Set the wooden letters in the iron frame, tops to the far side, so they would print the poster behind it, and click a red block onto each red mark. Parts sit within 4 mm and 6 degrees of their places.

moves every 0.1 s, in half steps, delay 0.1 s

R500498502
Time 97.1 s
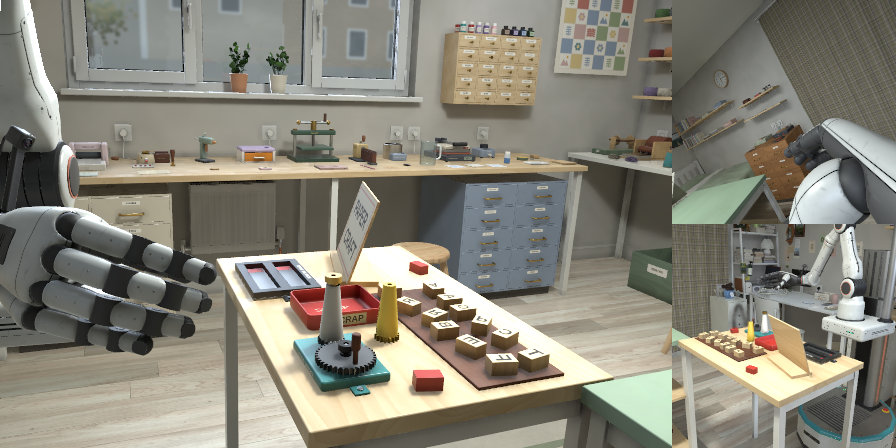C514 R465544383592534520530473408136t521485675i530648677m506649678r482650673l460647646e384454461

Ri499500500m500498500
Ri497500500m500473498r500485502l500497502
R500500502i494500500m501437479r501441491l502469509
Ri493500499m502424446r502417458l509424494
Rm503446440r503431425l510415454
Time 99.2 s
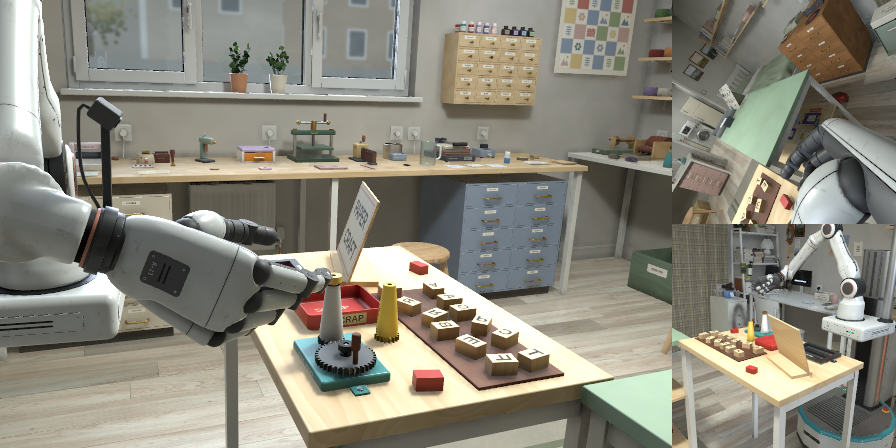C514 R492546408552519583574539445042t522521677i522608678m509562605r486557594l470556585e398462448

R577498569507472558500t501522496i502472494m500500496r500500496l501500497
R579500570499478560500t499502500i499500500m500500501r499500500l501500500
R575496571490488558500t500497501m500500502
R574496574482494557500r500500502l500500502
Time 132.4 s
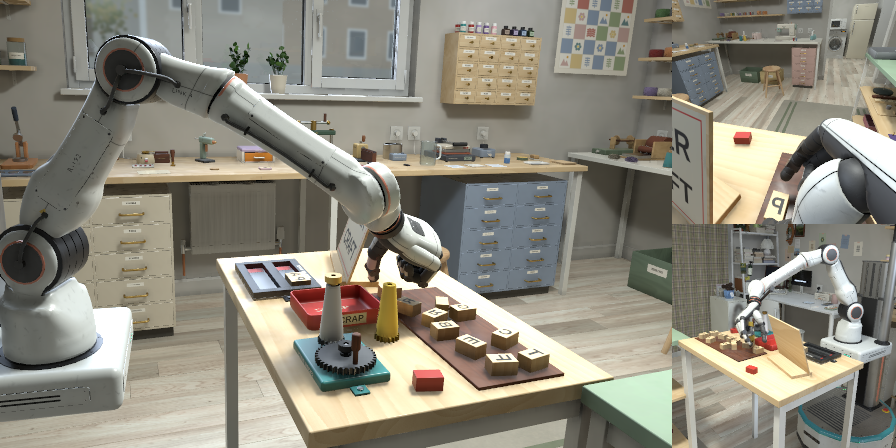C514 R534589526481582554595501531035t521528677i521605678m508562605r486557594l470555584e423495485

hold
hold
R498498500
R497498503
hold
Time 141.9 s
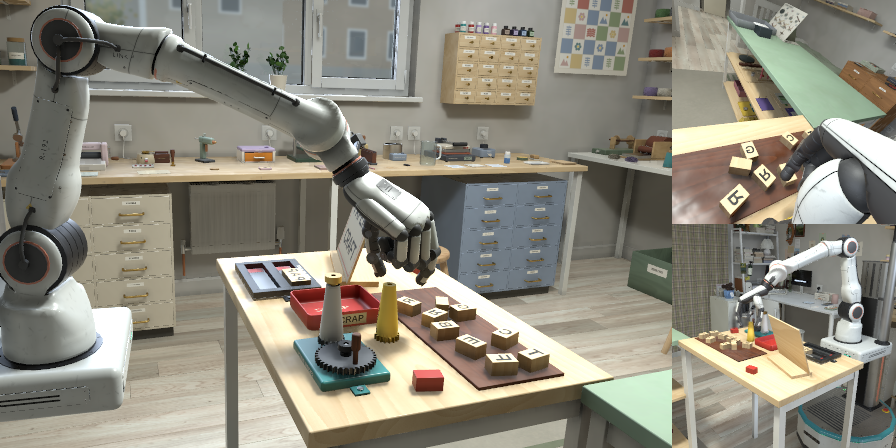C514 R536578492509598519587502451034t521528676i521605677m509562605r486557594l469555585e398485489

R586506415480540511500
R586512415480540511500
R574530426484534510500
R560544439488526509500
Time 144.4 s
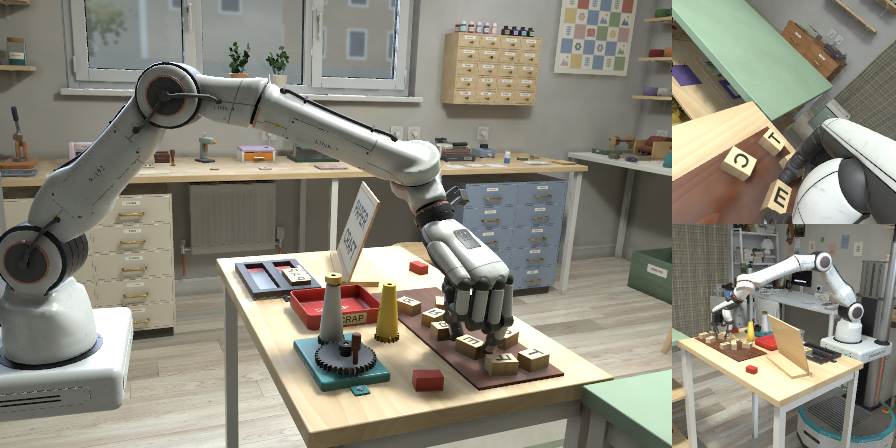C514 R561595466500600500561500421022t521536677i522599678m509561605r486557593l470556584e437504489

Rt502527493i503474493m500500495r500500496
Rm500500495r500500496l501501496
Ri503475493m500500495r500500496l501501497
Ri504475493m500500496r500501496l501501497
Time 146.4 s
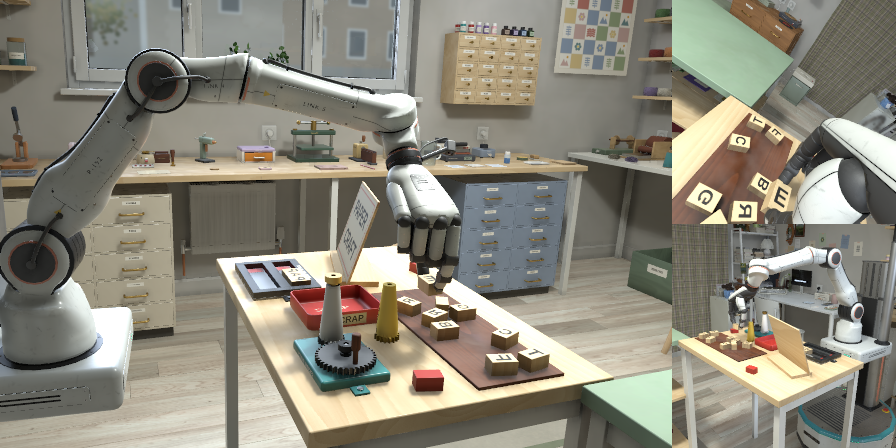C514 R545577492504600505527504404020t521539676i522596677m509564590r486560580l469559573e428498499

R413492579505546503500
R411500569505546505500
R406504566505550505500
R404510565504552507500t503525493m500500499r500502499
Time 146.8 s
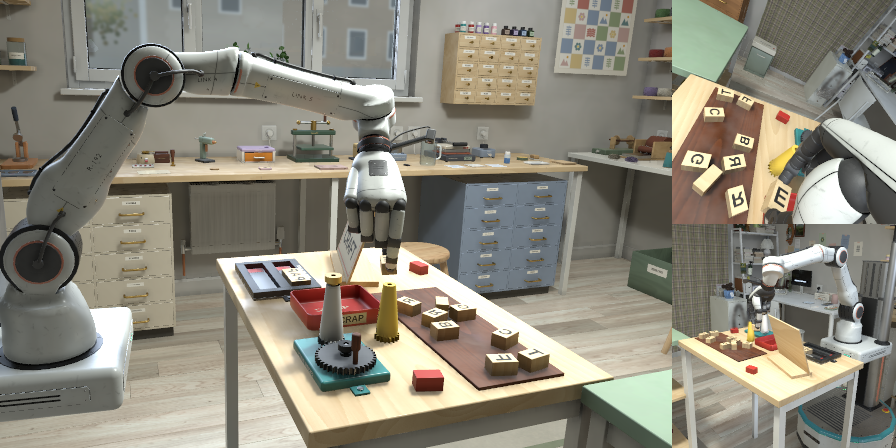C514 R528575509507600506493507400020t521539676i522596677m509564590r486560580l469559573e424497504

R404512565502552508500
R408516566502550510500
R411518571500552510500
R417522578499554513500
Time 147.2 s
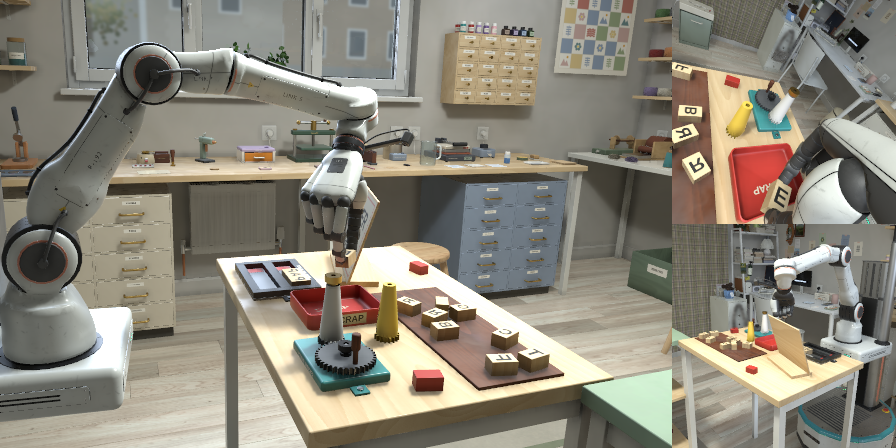C514 R508577524507600506456508410020t521539676i522596677m509564589r486561579l469559573e421496508

R424524583497554513500
R429522584495556515500
R431518585492558520500
R442516579492554520500
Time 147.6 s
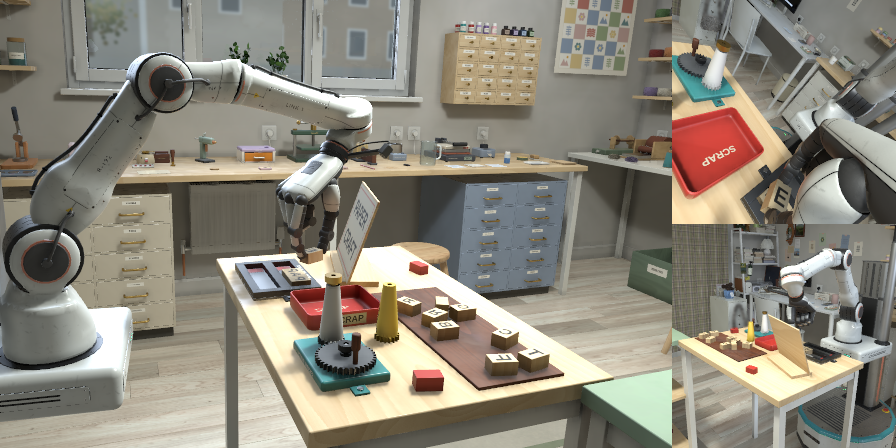C514 R491581541501600500424501435020t521539676i522596677m509564589r486561579l469559573e425501515

R454518570492548520500
R470520548495534515500
R485526526500520508500
R494522510
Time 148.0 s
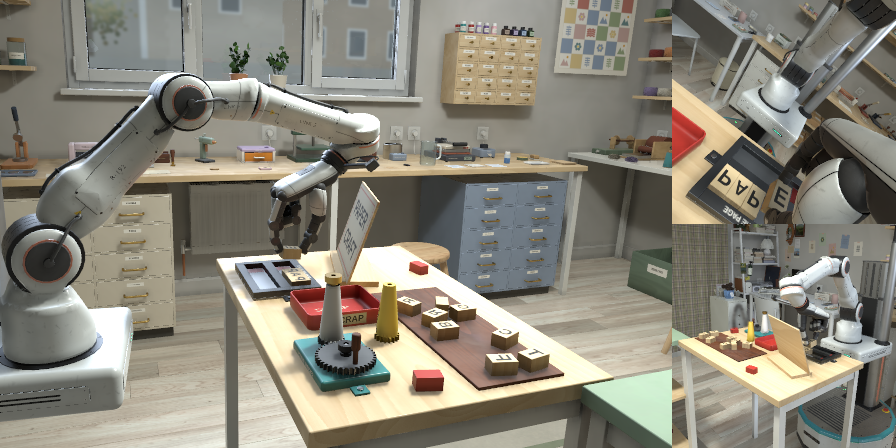C514 R481585556488599495407487465020t521539676i522596677m509564589r486561579l469559573e432509522

R498512500502502502500
hold
hold
hold
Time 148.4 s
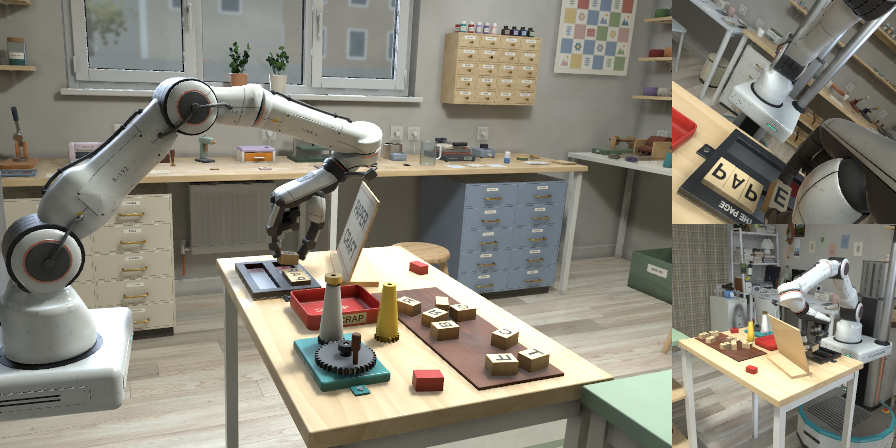C514 R481588557486599496406486468020t521539676i522596677m509564589r486561579l469559573e433510522

hold
hold
R499498496
hold
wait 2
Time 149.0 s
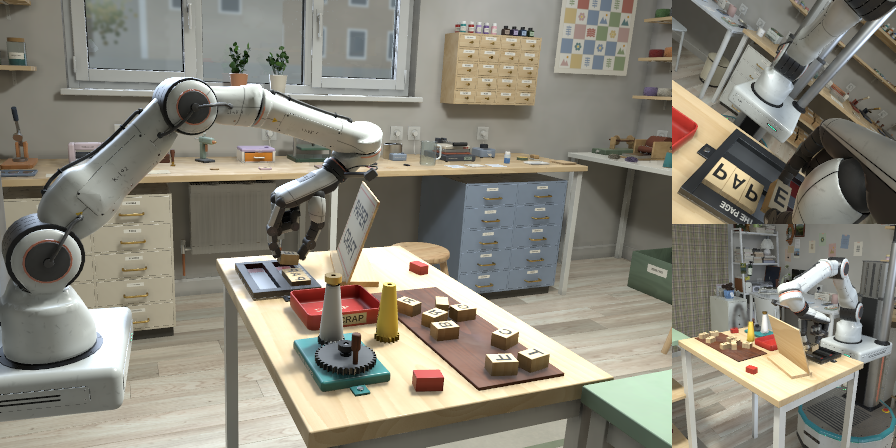C514 R481588557486599497406486468020t521539676i522596677m509564589r486561579l469559573e433510522

R499500496
R499504494502502502500
R499506494
R499506496
R500506498
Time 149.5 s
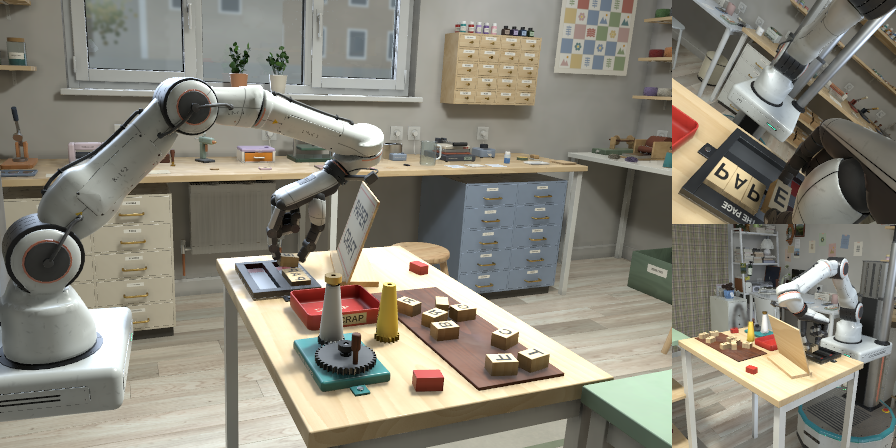C514 R481590557486599498406486469020t521539676i522596677m509564589r486561579l469559573e433510521

R500506498
R499506496
R499508496
R498510498
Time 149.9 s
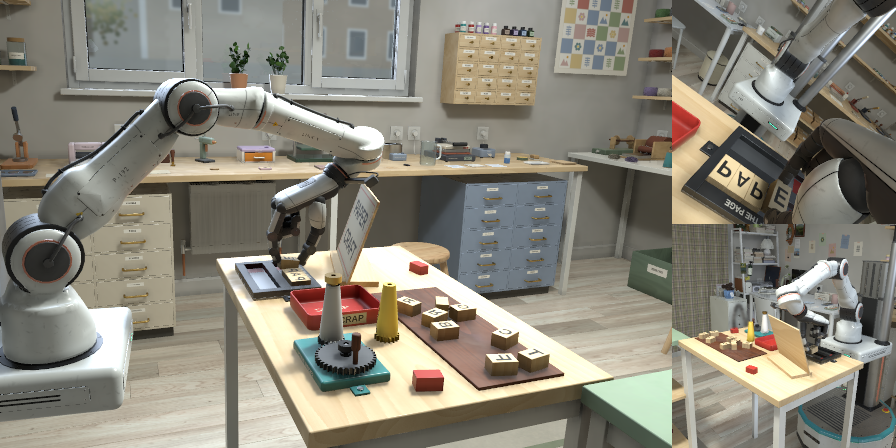C514 R481592557486599497406486469020t521539676i522596677m509564589r486561579l469559573e433510522

R500506500
R504502499
R502500498503498493500
R495502495505498487500
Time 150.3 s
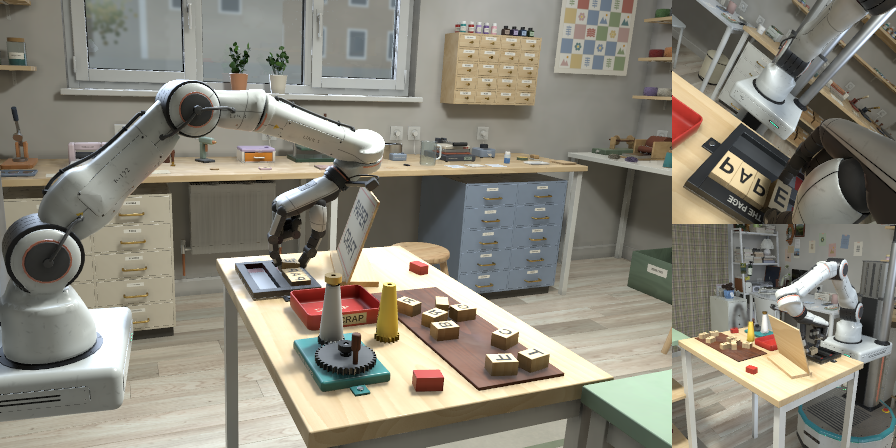C514 R482593557486599498406486469020t521539676i522596677m509564589r486561579l469559573e434511522

R490500494508500482500
R490500494508502482500
R492500494506500488500
R497500495
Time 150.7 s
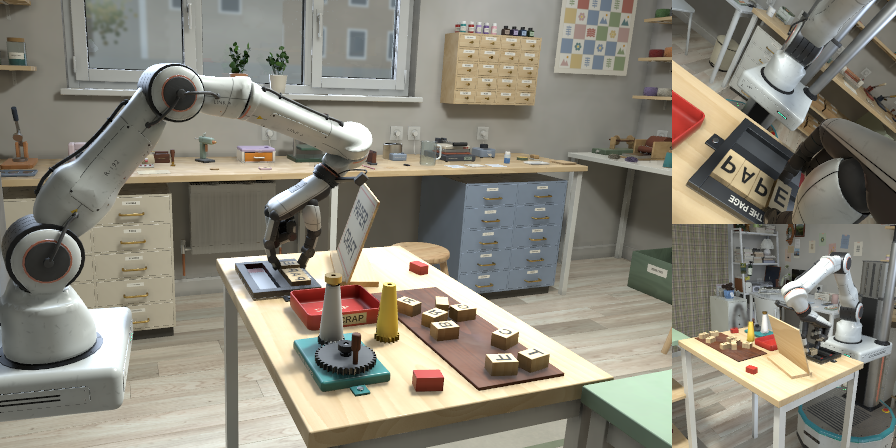C514 R480594556499600502405499468020t521539676i522596677m509564589r486561579l469559573e428504519

R499502496
hold
R497498497
hold
Rt503522494i502479494
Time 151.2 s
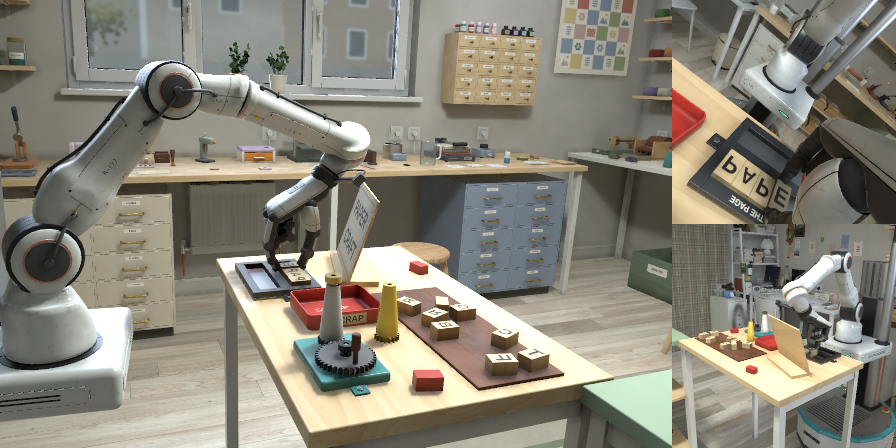C514 R480595556499600503405500468020t521539676i522596677m509564589r486561579l469559573e426503518

Rt501509498i501491498
R500500498t500499500i500501500
Rt500499500
Rt500498500i500502500
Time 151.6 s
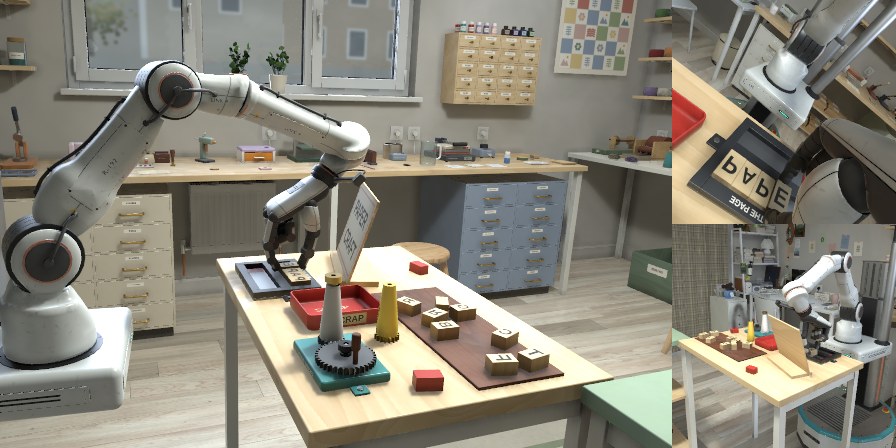C514 R481595556499600503405500468021t521538676i522597678m509564589r486561579l469559573e427503518

R500498498t500498500i500502500
Rt500498500
R500496498t500498500
Rt500497500m500499505r500497503l500499502
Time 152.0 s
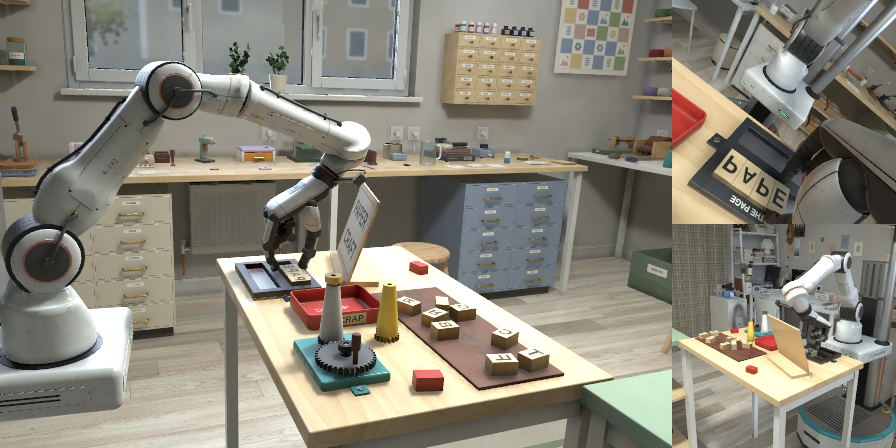C514 R481595556499600503405500468025t521536676i522600678m509564589r486561579l469559573e427503518

Rt500497500m500498509r500496505
Rm500497511r500496506l501497507
Rm500499510r500499508l501499505
R500486498m500500503
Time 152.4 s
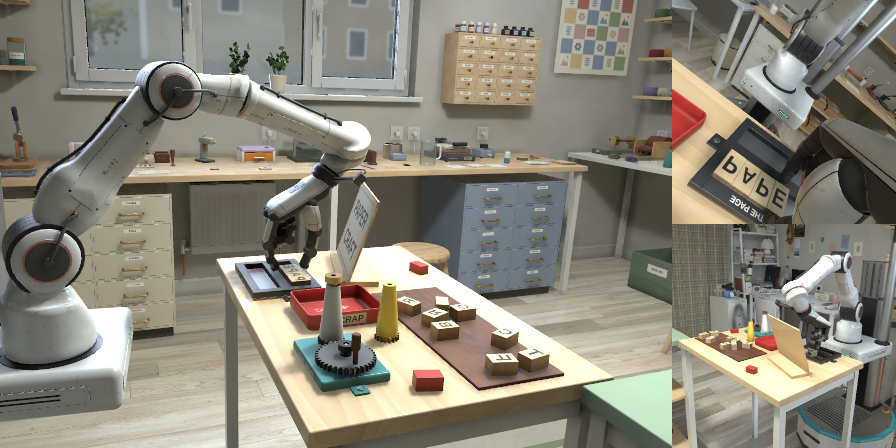C514 R481594556499600503405500468026t521533676i522600678m509562597r486557584l469557576e427503518

R499468496t501497500i500503500m500500503r500500503l500500502
R508454482500488500500t501495500i500505500m500500503r500500503l500500502
R519448465500472498500r500500503l500500502
R531462446500456498500r500500503l501500502
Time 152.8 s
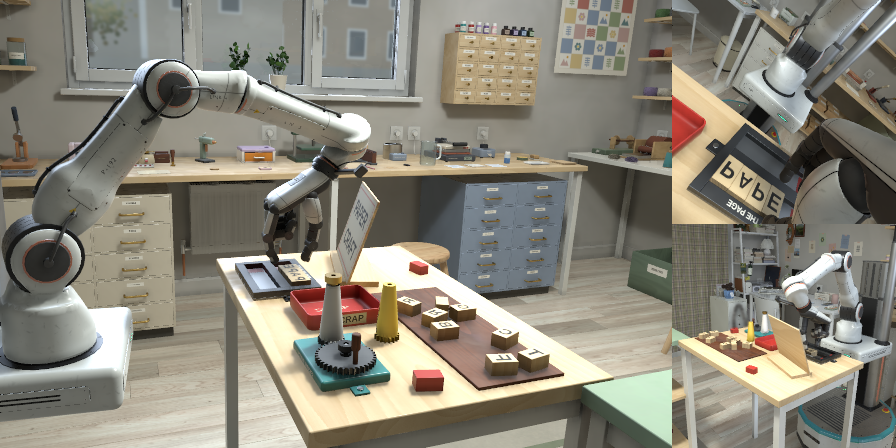C514 R481589555499600503407500464030t521530676i522603678m509561603r486557590l469556580e426502517

R540480432498444500500r500500502l501500502
R547492426496440501500m500501501
R551496425496436499500l500499502
R552498429497436497500
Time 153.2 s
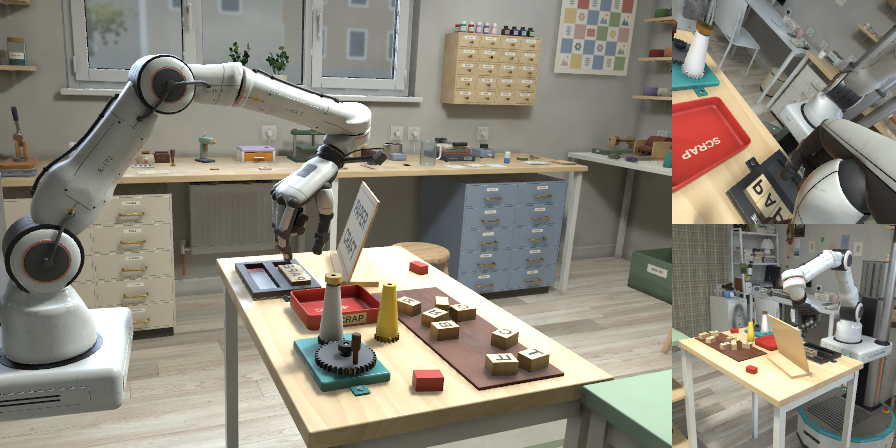C514 R490583541498600503427500432034t522528676i522605678m509561605r486557594l470557583e424500515

R556500432497434497500
R560498437497436497500
R563498443497436497500
R568498446497434497500
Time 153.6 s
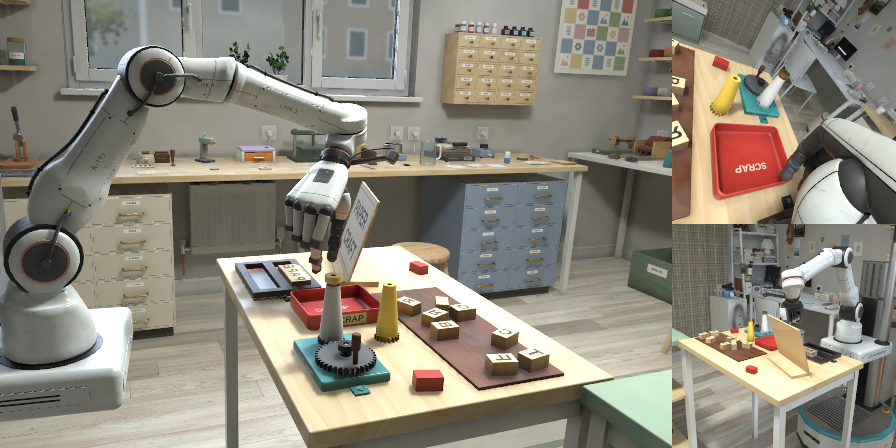C514 R502583527498600501466501406034t522528676i522605678m509562606r486557594l469555584e421497511

R571498451497436497500
R575496459499436496500
R578496464501436496500
R580498466501434496500
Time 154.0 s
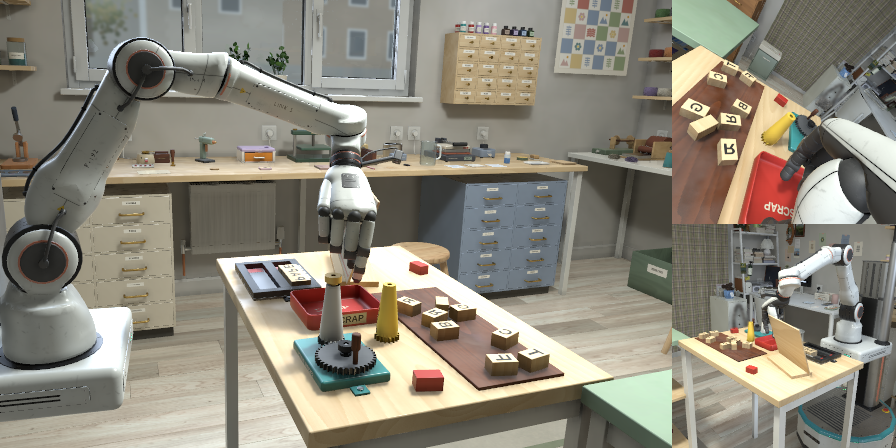C514 R517583517498600500514500401034t522528676i522605678m509562606r486557594l469555584e418494507

R581502469501436494500
R576506475501442494500
R565512479501450494500
R544520486501466496500
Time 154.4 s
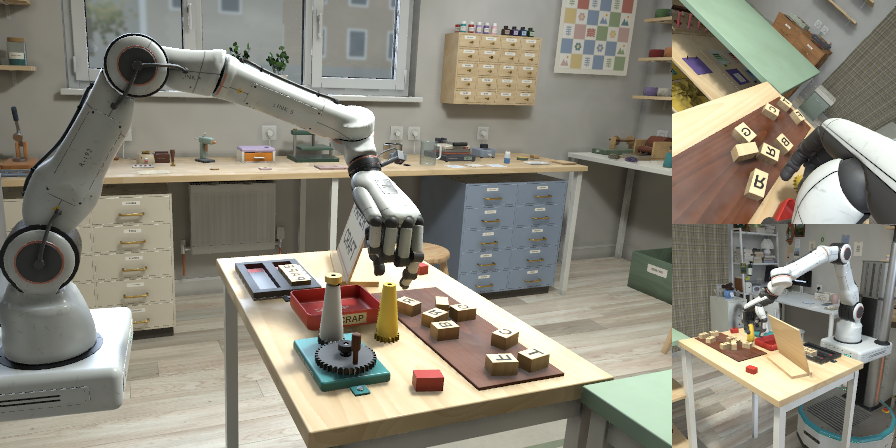C514 R534584510498600500557501418034t522528676i522605678m509562606r486557594l469555584e418493502

R523522491501484496500
R507516496501494496500
hold
hold
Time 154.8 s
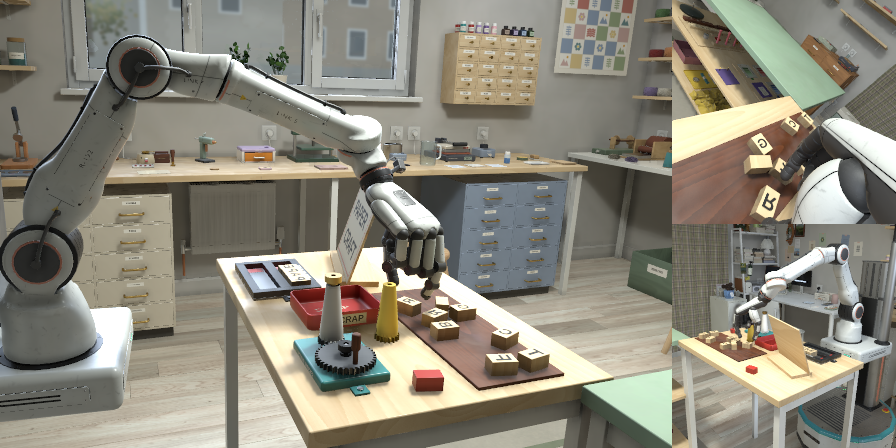C514 R541588508499600500570500428034t522528676i522605678m509562606r486557594l469556584e420494500

hold
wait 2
R500498500
hold
hold
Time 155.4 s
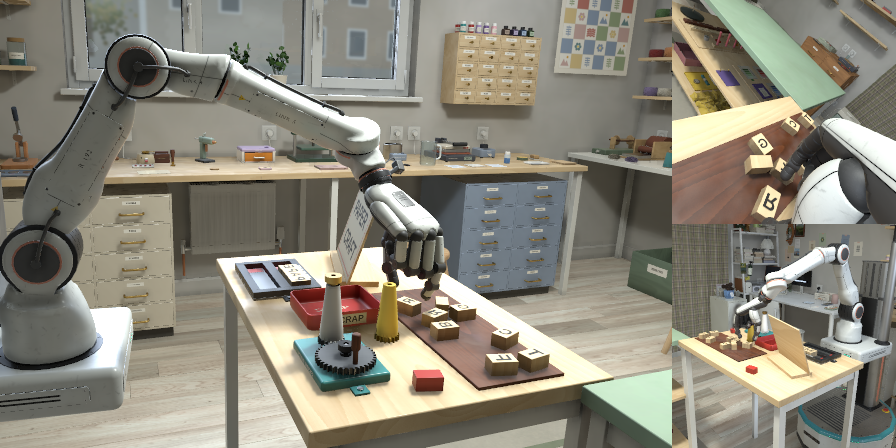C514 R541589508500600500570500428034t522528676i522605678m509562606r486557594l469556584e419493500

hold
R498510500500498500500
R498520502t500502500i500499500
R498526500t500504500i500496500
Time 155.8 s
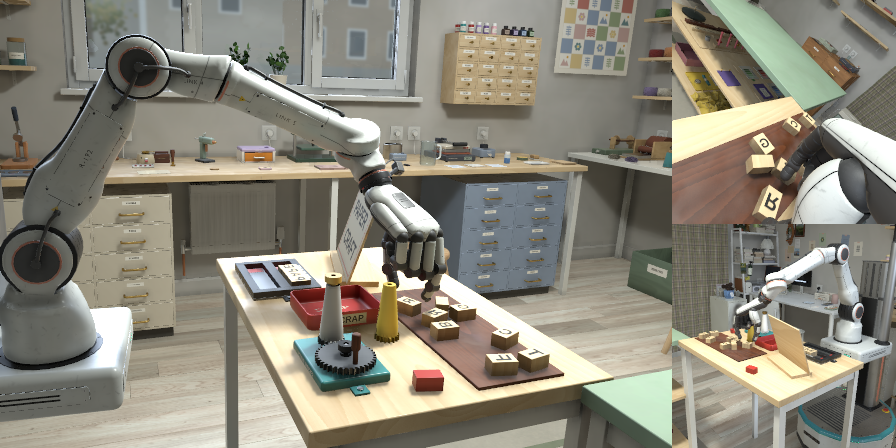C514 R541590508500600500570500429034t522528676i522605678m509562606r486557594l469556584e420494500

R498522498502500498500
R498516498t500502500i500499500l501500500
R498508498t500510499i501491499m500500497r500500497l501500498
R500502500t500501500i500498500m499500500r499500500l501500500
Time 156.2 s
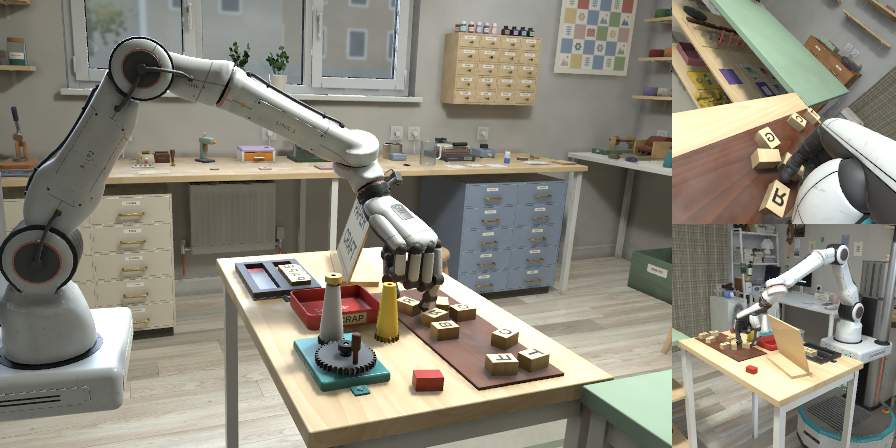C514 R541595509501600500570500429029t522532676i522602678m509562606r486557594l470556584e421494501

R500500500t500508499i500491499m500500497r500501497l500500498
R500500500t501515497i501484497m500500495r500500496l500500496
Rt502525493i503475493l501501496
R498498498t502523494m500500495r500500496l501501496
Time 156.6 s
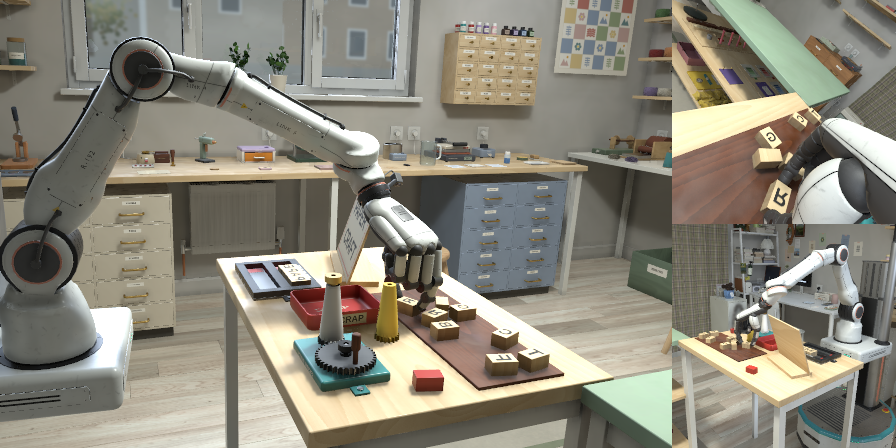C514 R541595509501600500570500429020t522538676i522596677m509562600r486557589l470556581e421494501

Rt502525493i503476493m500500496r500501496l501501497
Rm500500496r500501496l500501497
Rm500500496r500501496l500501497
R498496498m500500496r500501496l500501497
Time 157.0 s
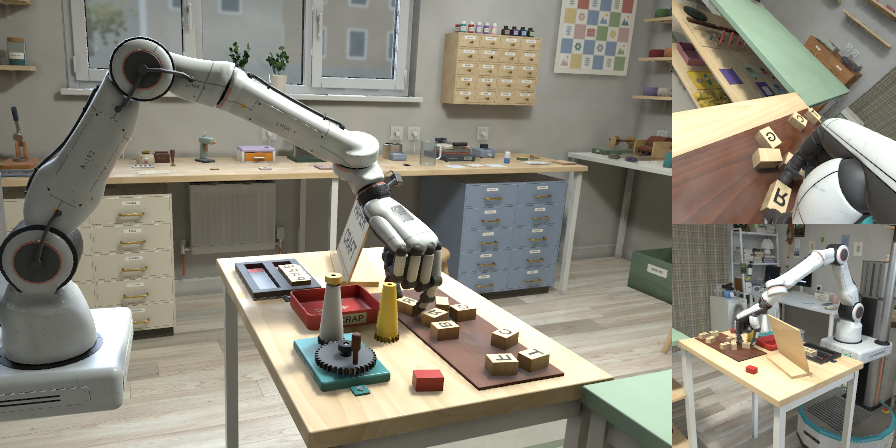C514 R541595509501600500570500429019t522538676i522595677m509562595r486558585l470557576e421494501

R498480498m500500496r499501496l500501497
R496462499500502500500
R481446506500512500500m500501497r499502498l500501498
R460444513500526502500
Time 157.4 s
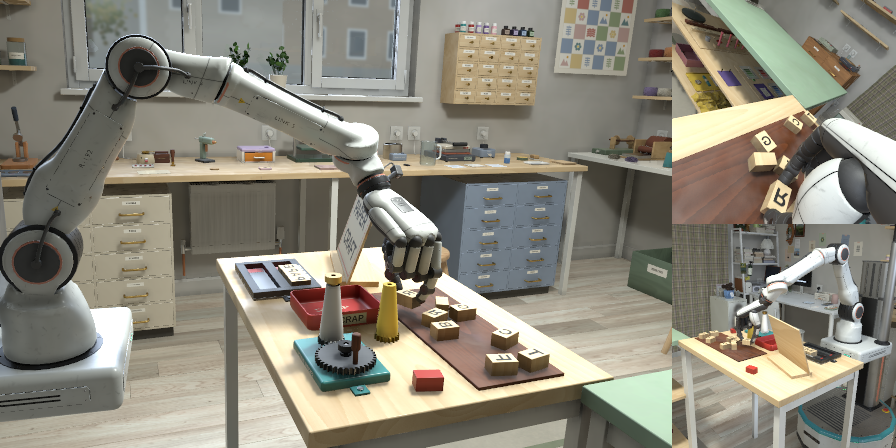C514 R540590509501600500569500428019t522538676i521595677m509562591r486559581l469559573e419494501

R435458523503542503500
R417480531505556503500
R408494537503566503500
R408498539503566503500
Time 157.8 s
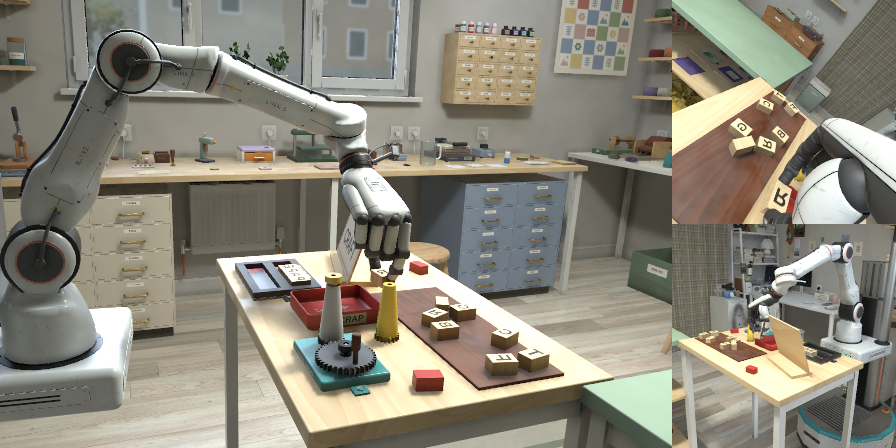C514 R526583514501600503540502408020t522538676i521595677m509563589r485560580l469559572e415492502

R413502542505564505500
R414502546505564505500
R417500551505566505500
R424500556505564503500
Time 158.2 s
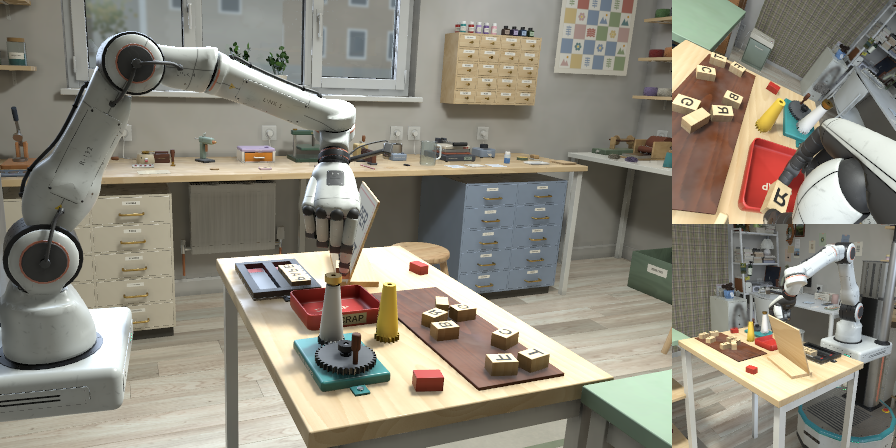C514 R507583525504600506493506400020t522538676i521595677m509563589r485560580l469559572e414492507

R428502561505564503500
R429502567504566501500
R434500570506566501500
R437500574506564501500
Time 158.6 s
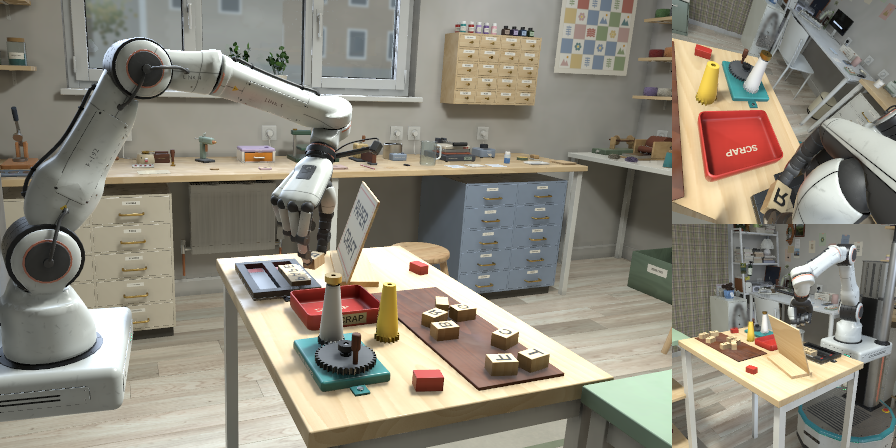C514 R493583538508599506447510416020t522538676i521595677m509563589r485560580l469559572e415494511

R440502579506564501500
R446504578504562499500
R451508573504558499500
R460514558506546499500
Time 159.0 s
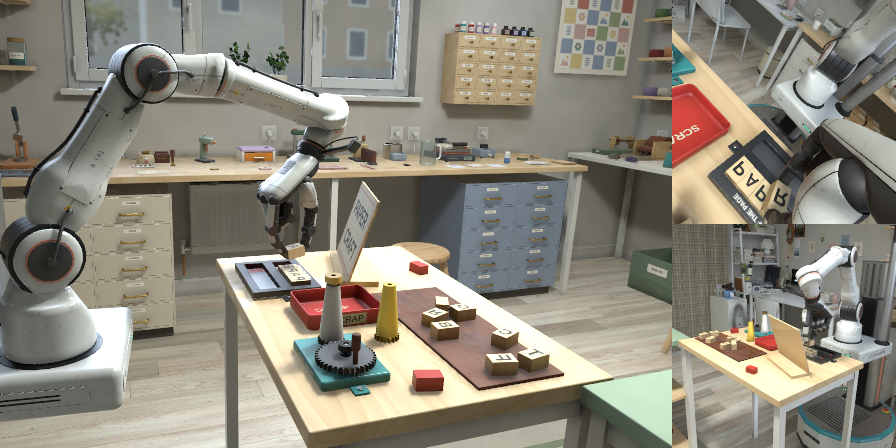C514 R481583556513599503415513449020t522538676i521595677m509563589r485560580l469559572e417496515

R474520539506530499500
R486522520504516499500
R493514506
Rt501525493m500501500r500501499
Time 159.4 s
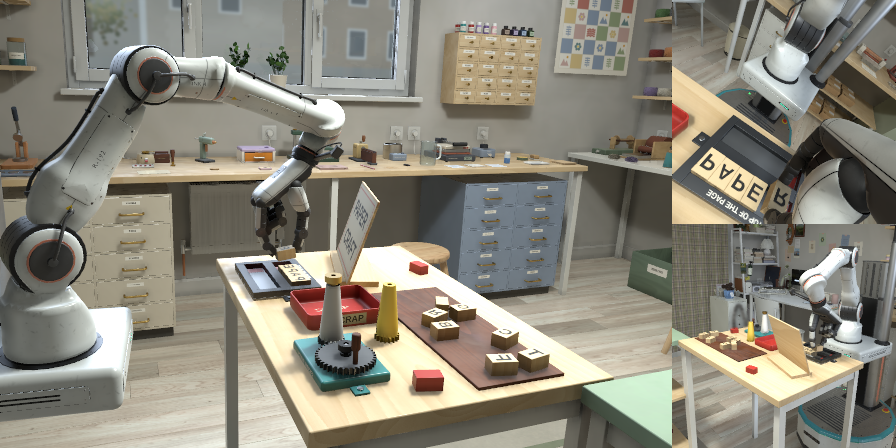C514 R477588563515599502407515467020t522538676i521595677m509563589r485560580l469559572e417497517

hold
R499498496
hold
hold
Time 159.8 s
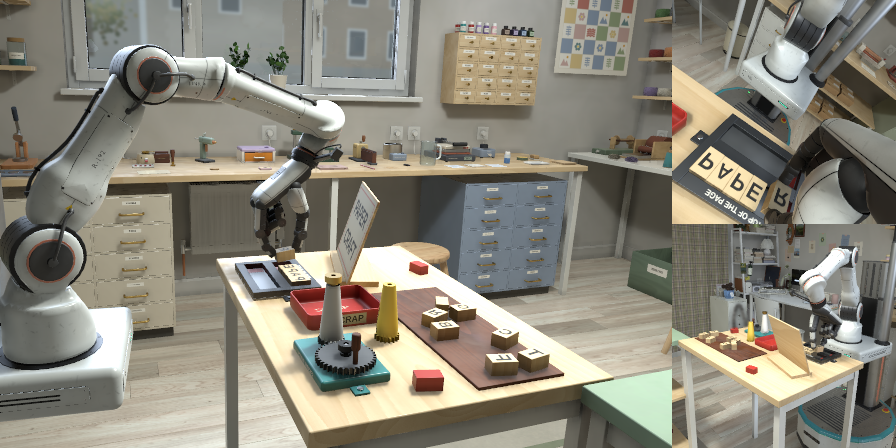C514 R477588563515599503407515467020t521538676i521595677m509564589r486561579l469559572e417497517

hold
R499500496
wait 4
R500502498500500502500
R502506498
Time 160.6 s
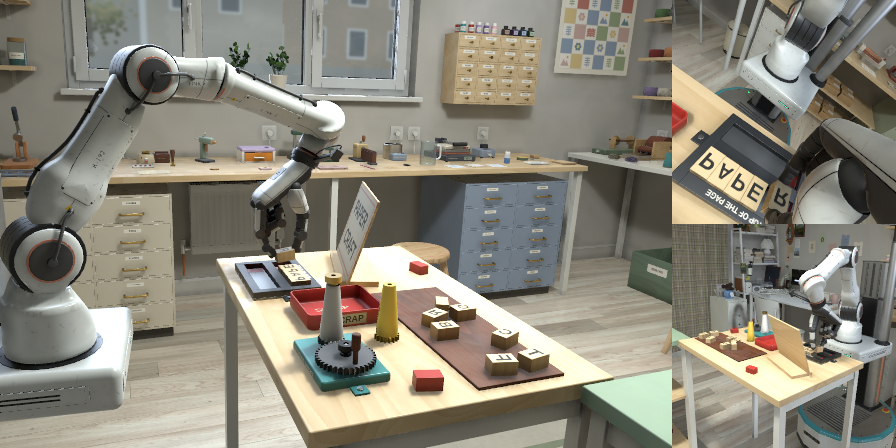C514 R477588563515599503407515467020t521538676i521595677m509564589r486561579l469559572e417496517

R502508498
R500506498502500500500
R498506498
R498506498
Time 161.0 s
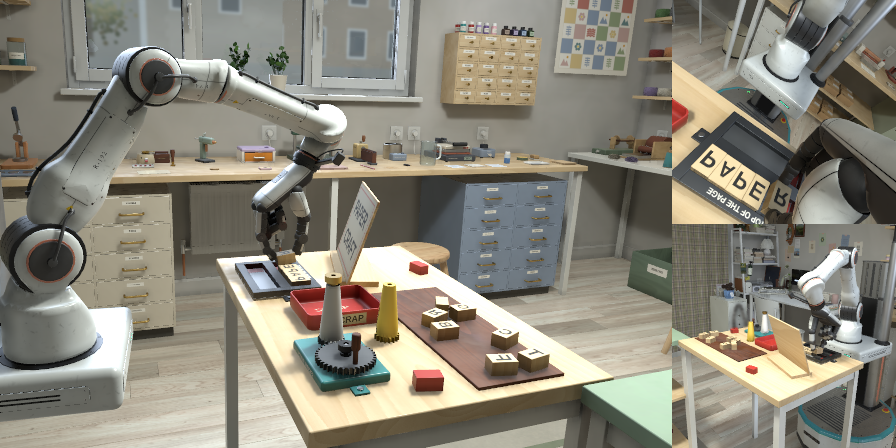C514 R477590563514599503407514467020t521538676i521595677m509564589r486561579l469559572e418497517

R498508498
R499510496
R497506497
R493500495
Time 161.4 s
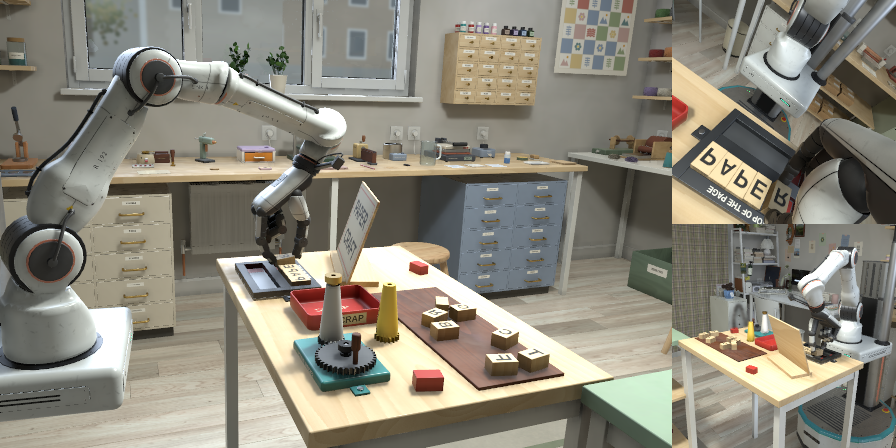C514 R477592563514599503407514467020t521538676i521595677m509564589r486561579l469559572e418497517

R495500497497500505500
R502502500495500513500
R506504501494500518500
R508504498494500518500
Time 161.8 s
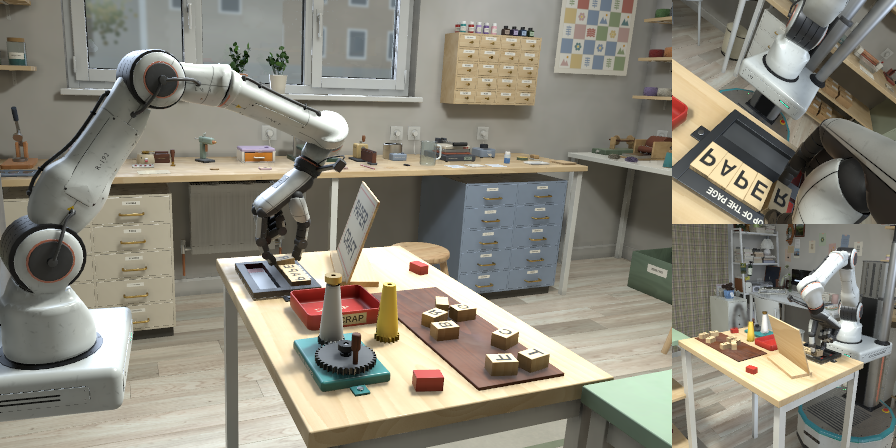C514 R477593563510599502406510467020t521538676i521595677m509564589r486561579l469559572e420499519

R505504497496500511500
R501504496499500504500
R499502496
hold
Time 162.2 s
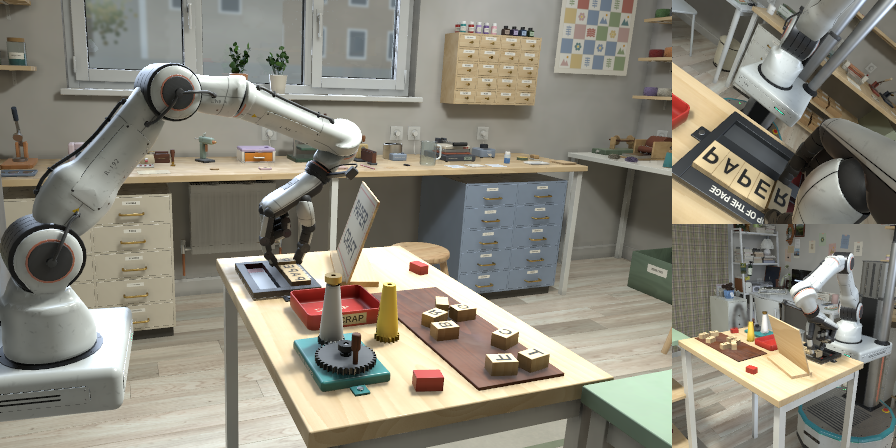C514 R478594563501600499406501467020t521538676i521595677m509564589r486561579l469559572e425504521

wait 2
Rt501515496i502485496
R500500498t500503500i500497500
Rt500499500i500501500
R500498500t500499500i500501500
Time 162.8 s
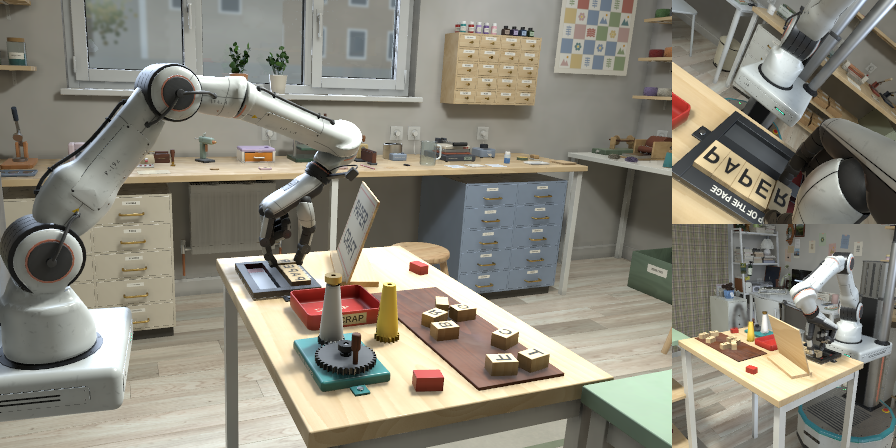C514 R478595562501600499406501467022t521537676i521596678m509564589r486561579l469559572e426504522

R500496500t500499500i500502500
R500496498t500499500
Rt500499500
Rt500498500m500499503r500499502l500499502
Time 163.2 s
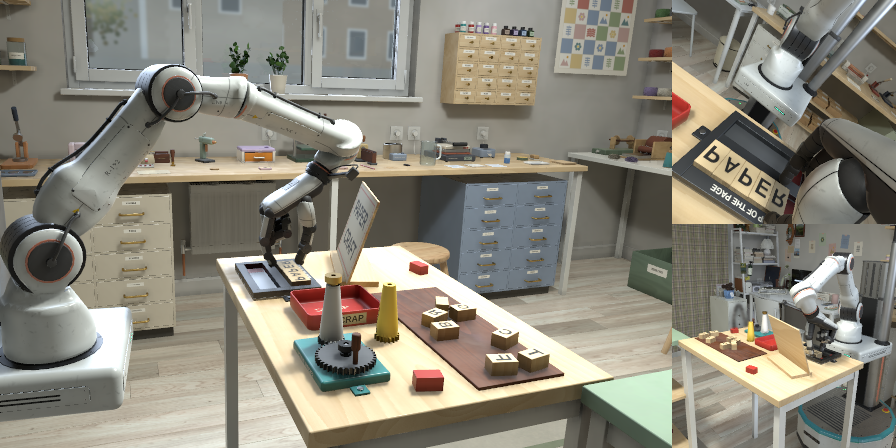C514 R478594563501600499406501467024t521535676i521598678m509564589r486561579l469559572e426504522

Rt500498500i500502500m500498509r500498506l501498505
Rt500498500m500497511r500498505l501497508
R500494498t501498500m500497507r500498509l500499506
R500480498m500499505l500499503
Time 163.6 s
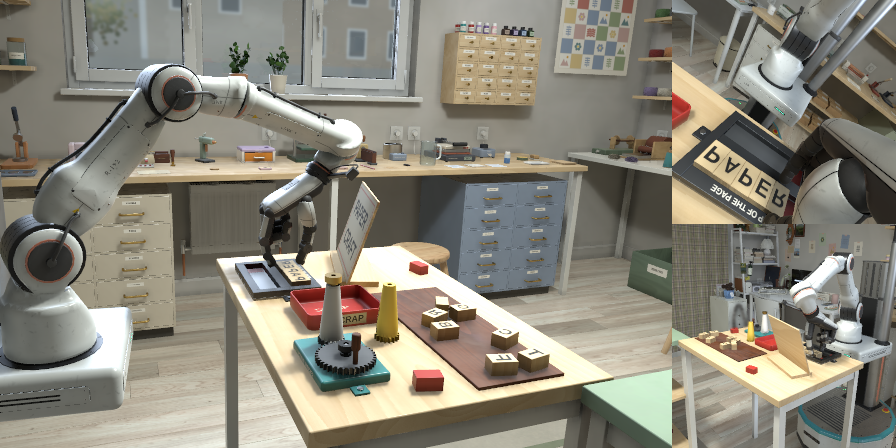C514 R478594563501600499406501467026t521533676i521600678m509561599r486558585l469556578e426504522

R499460496t500496500i500503500r500499506l501500502
R506436488500492500500t500495500i500505500m500500503l501500502
R514422480502482502500m499501503r500500503l501500502
R522430469505474503500l500500502
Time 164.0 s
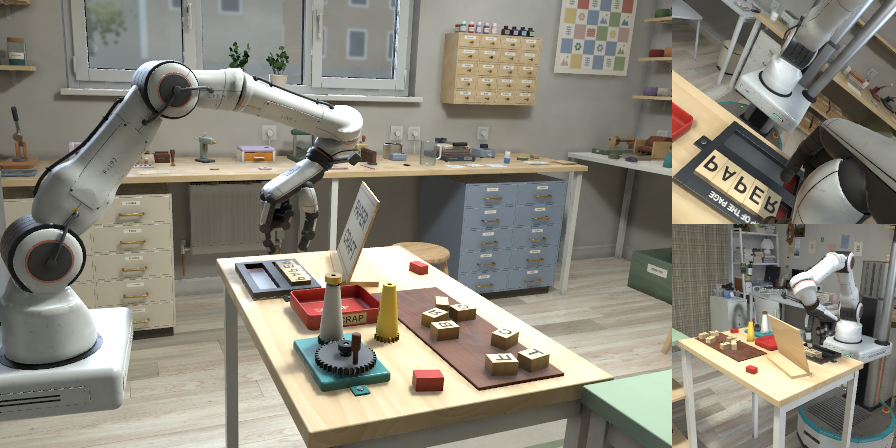C514 R479584561501600500407501463032t521529676i521604678m509560603r486557592l469556582e424503521

R528450459505464503500m500501502l501500502
R536468449505454505500
R540480442504448507500m500501501l501499502
R549490434504442507500
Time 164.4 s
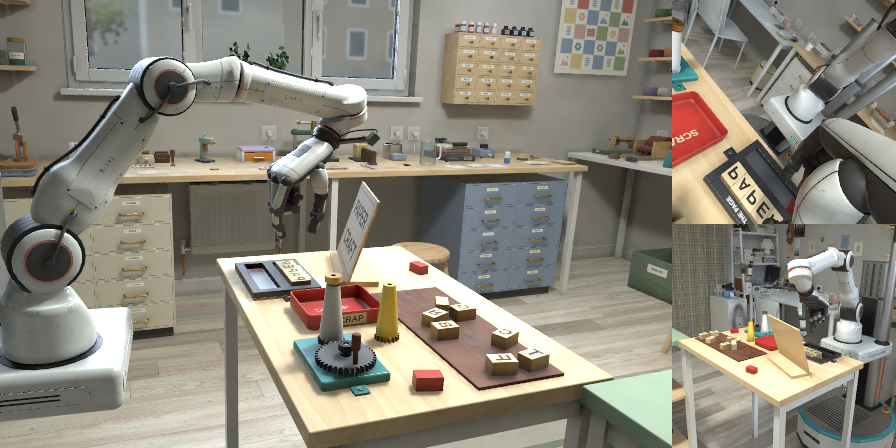C514 R486574552497600505422501438034t521528676i521606678m509561605r486557594l470556584e424501518

R554496429506436507500
R554500429504434509500
R556500428502434510500
R557500434502434510500
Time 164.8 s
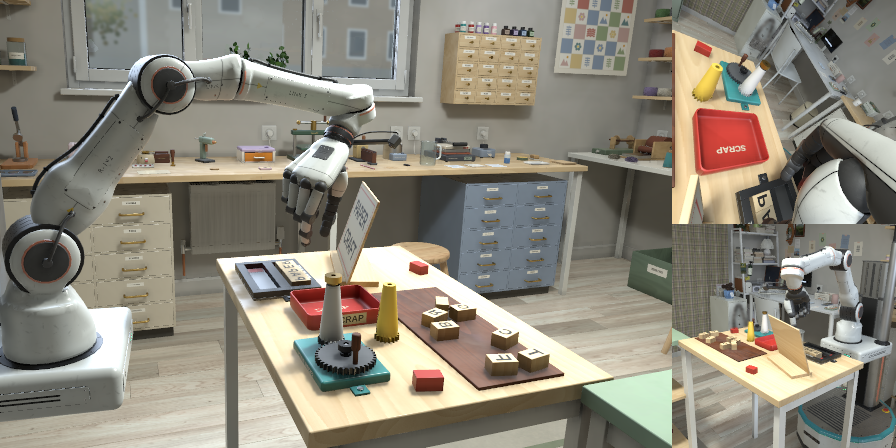C514 R497573538487599506459500409035t521528676i521606678m509562605r486557594l470555585e425500515

R557498436502434508500
R559498435500434508500
R562498437498432509500
R563500441496432509500
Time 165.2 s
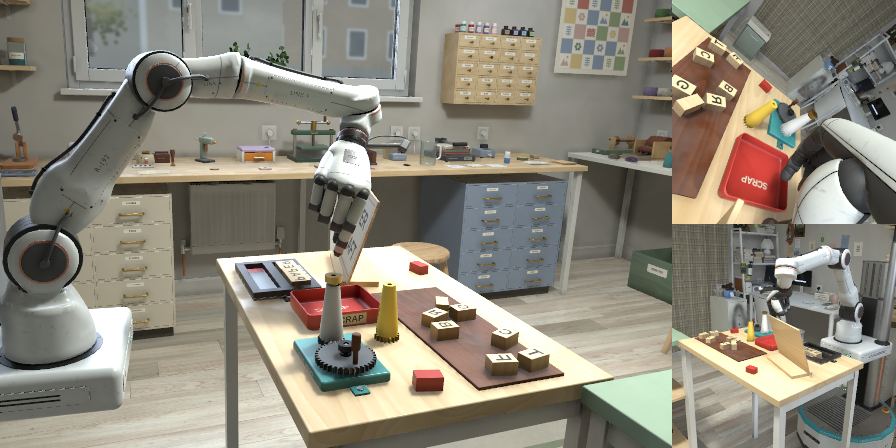C514 R509573524477597499507501400035t521528676i521606678m509562605r486557594l470555585e424499512

R563500443495432507500
R563500445495434505500
R564500447495434505500
R565500451493432506500
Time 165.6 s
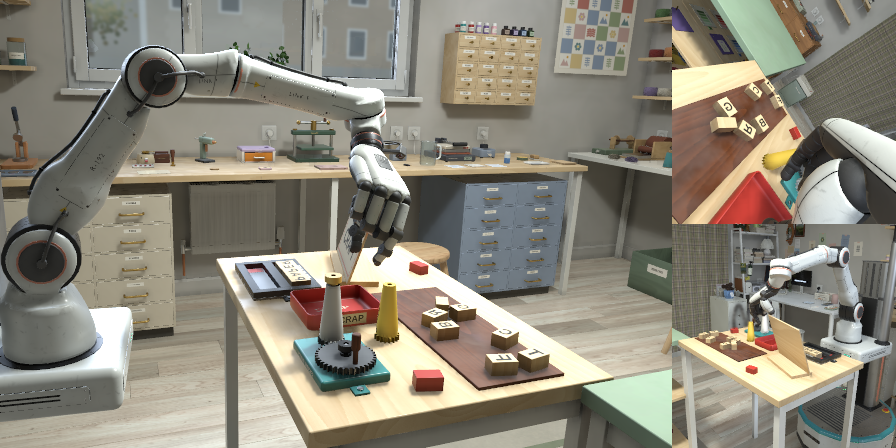C514 R522573511473595484554501416035t521528676i521606678m509562605r486557594l470555585e423497508

R565500451493432504500
R565500453492432502500
R566498455492434502500
R566500456490434500500
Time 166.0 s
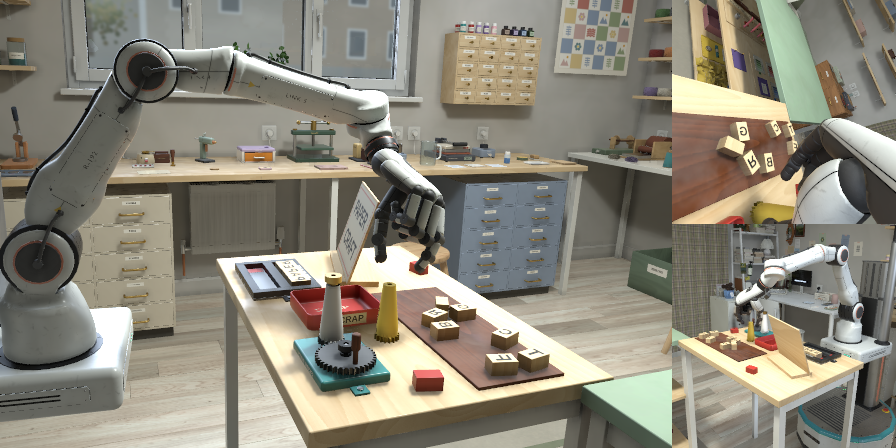C514 R537573499479592466588502452035t521528676i521606678m509562605r486557594l470555585e422495503

R566500456491432498500
R566500456491432498500
R564500457491434496500
R563502459493436495500
